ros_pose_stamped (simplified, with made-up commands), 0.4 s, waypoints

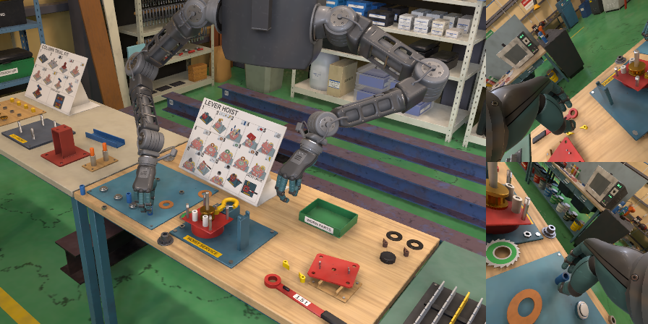R 437 -262 35, 0 0 -100, 97 22 0, 28, tips 15 25 125, 24 69 126, 7 68 125, -10 40 66. L 463 231 215, -1 1 -100, -90 43 1, 26, tips 15 -26 124, 23 -67 125, 6 -67 125, -10 -40 66. Base. Camera 1636 538 947, -83 -32 -46, -37 93 2
right_pose: {position: {x: 0.4370, y: -0.2621, z: 0.0352}, orientation: {x: -0.624, y: -0.782, z: -0.002, w: 0.001}}
right_gripper: {position: 0.0282}
right_thumb: {thumb_x: 0.0151, thumb_y: 0.0251, thumb_z: 0.1245}
right_index: {index_x: 0.0241, index_y: 0.0685, index_z: 0.1256}
right_middle: {middle_x: 0.0065, middle_y: 0.0680, middle_z: 0.1252}
right_ring: {ring_x: -0.0103, ring_y: 0.0403, ring_z: 0.0659}
left_pose: {position: {x: 0.4630, y: 0.2310, z: 0.2151}, orientation: {x: 0.532, y: -0.847, z: -0.005, w: 0.002}}
left_gripper: {position: 0.0262}
left_thumb: {thumb_x: 0.0147, thumb_y: -0.0261, thumb_z: 0.1243}
left_index: {index_x: 0.0233, index_y: -0.0674, index_z: 0.1252}
left_middle: {middle_x: 0.0064, middle_y: -0.0671, middle_z: 0.1251}
left_ring: {ring_x: -0.0100, ring_y: -0.0403, ring_z: 0.0659}
base: {forward: 0.0000, left: 0.0000, turn_left: 0.000}

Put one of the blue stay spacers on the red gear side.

right_pose: {position: {x: 0.4372, y: -0.2619, z: 0.0357}, orientation: {x: -0.621, y: -0.783, z: -0.005, w: 0.003}}
right_gripper: {position: 0.0164}
right_thumb: {thumb_x: 0.0151, thumb_y: 0.0311, thumb_z: 0.1245}
right_index: {index_x: 0.0241, index_y: 0.0625, index_z: 0.1256}
right_middle: {middle_x: 0.0066, middle_y: 0.0631, middle_z: 0.1252}
right_ring: {ring_x: -0.0103, ring_y: 0.0403, ring_z: 0.0660}
left_pose: {position: {x: 0.4632, y: 0.2310, z: 0.2151}, orientation: {x: 0.532, y: -0.847, z: -0.005, w: 0.002}}
left_gripper: {position: 0.0263}
left_thumb: {thumb_x: 0.0145, thumb_y: -0.0262, thumb_z: 0.1243}
left_middle: {middle_x: 0.0065, middle_y: -0.0671, middle_z: 0.1251}
left_ring: {ring_x: -0.0100, ring_y: -0.0402, ring_z: 0.0659}
